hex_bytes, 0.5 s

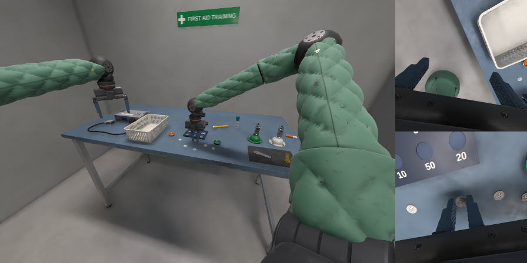R -12 412 700, 0 100 0, 94 0 -33, 19. L -415 224 633, 0 100 0, 81 0 58, 110. Camera 441, 0 46 89, 100 0 0

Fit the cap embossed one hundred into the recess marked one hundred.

D288787757EB7F67FDDEA7FD8007FE800800800000
